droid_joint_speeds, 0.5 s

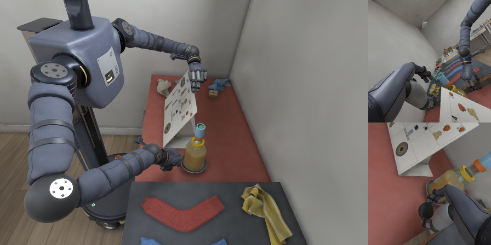R joints 70 60 -108 119 49 -30 19, 406 -158 839, 1 -1 -100, 54 84 0, 36, tips 15 19 124, 24 71 125, 6 70 125, -10 43 56, -22 42 51. L joints 35 61 -37 120 118 -37 -48, 457 105 1087, 19 -61 -77, -23 73 -64, 42, tips 15 -18 124, 23 -75 126, 6 -75 125, -10 -40 66, -21 -39 59. Torso joints 739. Base. Camera 497 -637 1572, -7 72 -69, 98 17 8

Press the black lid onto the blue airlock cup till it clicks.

[0.12, 0.04, -0.01, 0.07, 0.19, -0.04, -0.10, 0.78, 0.000, 0.000, 0.000, 0.000, 0.000, 0.000, 0.000, 0.000, 0.000, 0.000, 0.000, 0.000, 0.000, 0.000, 0.000, 0.00, 0.00, 0.00, 0.00, 0.00, 0.00, 0.00, 0.56, 0.000, 0.000, 0.000, 0.000, 0.000, 0.000, 0.000, 0.000, 0.000, 0.000, 0.000, 0.000, 0.000, 0.000, 0.000, 0.000, 0.000, 0.000, 0.000]
